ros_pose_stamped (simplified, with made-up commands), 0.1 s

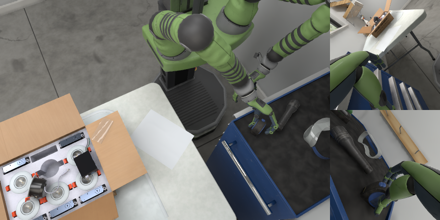R 596 -42 1002, 46 -15 -87, 80 51 33, 61, tips 15 3 145, 23 79 144, 6 78 144. L 387 83 852, 25 -12 -96, -5 99 -13, 118, tips 15 27 141, 23 -110 144, 6 -110 144. Camera 768 -586 2061, -37 19 -91, 46 89 0
right_pose: {position: {x: 0.5964, y: -0.0423, z: 1.0020}, orientation: {x: 0.494, y: 0.832, z: 0.053, w: 0.246}}
right_gripper: {position: 0.0607}
right_thumb: {thumb_x: 0.0154, thumb_y: 0.0028, thumb_z: 0.1453}
right_index: {index_x: 0.0233, index_y: 0.0787, index_z: 0.1442}
right_middle: {middle_x: 0.0063, middle_y: 0.0784, middle_z: 0.1439}
left_pose: {position: {x: 0.3870, y: 0.0829, z: 0.8518}, orientation: {x: -0.036, y: 0.990, z: -0.063, w: 0.123}}
left_gripper: {position: 0.1181}
left_thumb: {thumb_x: 0.0151, thumb_y: 0.0275, thumb_z: 0.1409}
left_index: {index_x: 0.0231, index_y: -0.1102, index_z: 0.1438}
left_middle: {middle_x: 0.0061, middle_y: -0.1103, middle_z: 0.1437}

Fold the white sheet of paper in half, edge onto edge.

right_pose: {position: {x: 0.5922, y: -0.0467, z: 1.0270}, orientation: {x: 0.494, y: 0.832, z: 0.053, w: 0.246}}
right_gripper: {position: 0.0776}
right_thumb: {thumb_x: 0.0154, thumb_y: -0.0072, thumb_z: 0.1433}
right_index: {index_x: 0.0233, index_y: 0.0887, index_z: 0.1442}
right_middle: {middle_x: 0.0063, middle_y: 0.0894, middle_z: 0.1439}
left_pose: {position: {x: 0.3871, y: 0.0832, z: 0.8517}, orientation: {x: -0.035, y: 0.990, z: -0.063, w: 0.123}}
